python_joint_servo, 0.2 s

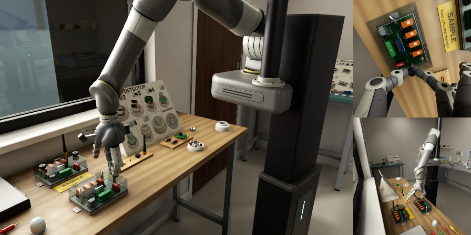R joints -86 58 -28 101 37 38 30, 297 484 80, 0 0 -100, 98 -19 0, 16, tips 0 -21 175, 30 117 163, 0 18 178, -30 114 166. Torso joints 963. Base. Camera -462 858 550, 71 -62 -32, -66 -75 1
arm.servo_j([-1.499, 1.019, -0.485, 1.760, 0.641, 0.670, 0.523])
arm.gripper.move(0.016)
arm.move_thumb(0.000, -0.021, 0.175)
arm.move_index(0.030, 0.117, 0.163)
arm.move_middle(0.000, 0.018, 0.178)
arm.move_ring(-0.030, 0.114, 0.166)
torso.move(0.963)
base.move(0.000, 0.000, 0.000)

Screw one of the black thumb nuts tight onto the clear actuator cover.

arm.servo_j([-1.575, 1.059, -0.587, 1.758, 0.753, 0.741, 0.805])
arm.gripper.move(0.001)
arm.move_thumb(0.000, 0.006, 0.162)
arm.move_index(0.030, 0.109, 0.169)
arm.move_middle(0.000, -0.022, 0.155)
arm.move_ring(-0.030, 0.110, 0.169)
